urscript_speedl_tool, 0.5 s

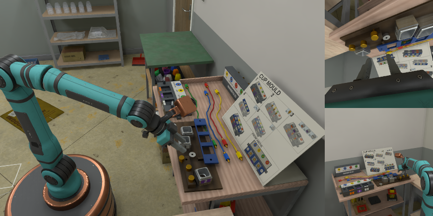R 80 686 644, 71 70 -3, 5 0 100, 42. Camera 1671, 0 61 79, 100 0 0

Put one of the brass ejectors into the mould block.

speedl(in_tool([0.026, 0.000, 0.025, 0.00, -0.01, 0.00]), a=5)
rq_move(158)
